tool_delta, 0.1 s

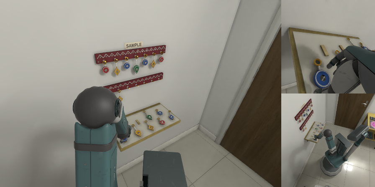R -107 679 551, -20 98 6, 32 0 95, 38, tips 15 10 124, 15 84 126, 6 44 74. Base. Head -86 32. Camera 1511, 0 53 85, 100 0 0

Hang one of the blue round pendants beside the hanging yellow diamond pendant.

R499501511500500500501t500500500i500500500m500500499 B500500500 E501500
